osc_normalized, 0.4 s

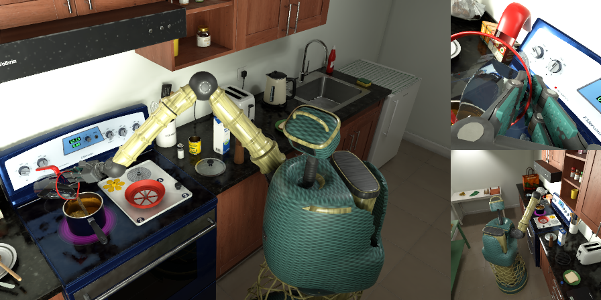R 966 -345 213, 86 -37 -36, -32 -93 20, 9. Base. Camera 586 1014 1224, -17 -81 -57, -98 19 2

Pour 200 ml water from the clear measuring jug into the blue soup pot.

[0.016, -0.009, -0.002, 0.030, 0.040, 0.001, 1.00, 0.000, 0.000, 0.000]
